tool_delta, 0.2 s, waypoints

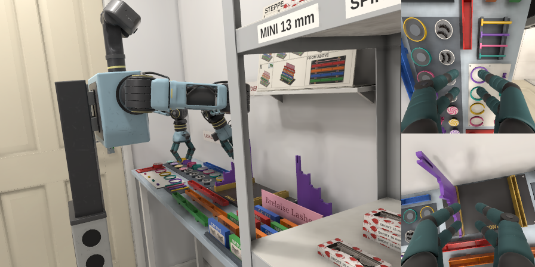R 120 282 1293, 39 91 16, 26 6 -96, 24, tips 19 -20 131, 19 20 131, -19 20 131, -19 -20 131. L -112 328 1501, 0 100 -1, -91 0 -40, 32, tips 19 24 131, 19 -24 131, -19 -24 131, -19 24 131. Base. Camera 451, -1 14 99, 100 9 0

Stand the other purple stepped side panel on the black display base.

R507553502500488522501t500500500i500500500m500500500r500499500 L501500500500500499501t500500500i500500501m500500501r500500500 B501501500
